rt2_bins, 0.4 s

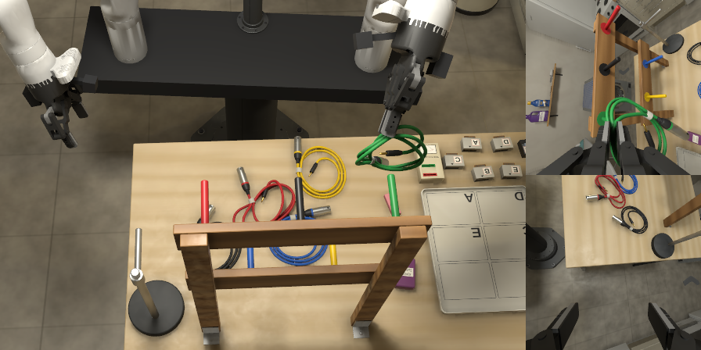R 478 -347 1028, 28 30 -91, 96 -3 29, 85. L 637 234 1357, 80 -27 -54, -57 -5 -82, 9. Camera 1172 37 2215, -45 0 -89, -3 100 2

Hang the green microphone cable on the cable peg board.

0 128 128 128 128 128 128 0 171 131 126 130 128 126 254
